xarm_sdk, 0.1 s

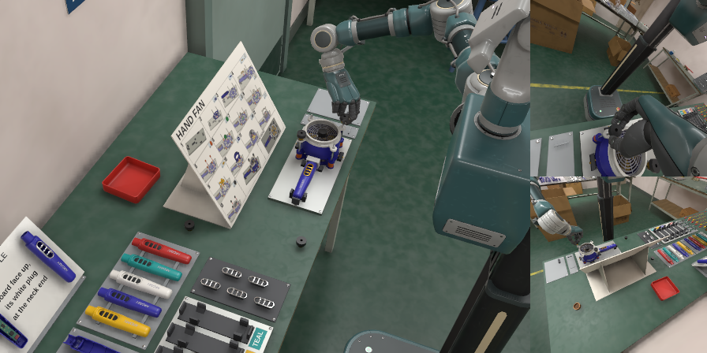R 378 -408 874, -2 -2 -100, -77 64 0, 18, tips 15 30 124, 24 62 126, 5 62 125, -10 43 56, -22 42 51. Base. Camera 184 906 1963, 21 -66 -72, -94 -35 5
arm.set_servo_cartesian([377.7, -407.5, 874.1, 179.7, -1.5, -130.1])
arm.set_gripper_position(157)
arm.move_thumb(14.9, 29.5, 124.3)
arm.move_index(24.0, 62.0, 126.0)
arm.move_middle(5.5, 62.4, 124.8)
arm.move_ring(-10.1, 43.3, 55.8)
arm.move_little(-21.9, 42.0, 50.8)
base.move(0.0, 0.0, 0.0)

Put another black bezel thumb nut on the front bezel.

arm.set_servo_cartesian([377.5, -406.9, 867.2, 179.6, -2.2, -130.1])
arm.set_gripper_position(29)
arm.move_thumb(16.8, 43.7, 120.3)
arm.move_index(22.5, 53.9, 123.6)
arm.move_middle(5.8, 56.2, 122.5)
arm.move_ring(-10.4, 42.7, 56.0)
arm.move_little(-21.5, 41.9, 51.0)
base.move(0.1, -0.1, 0.0)
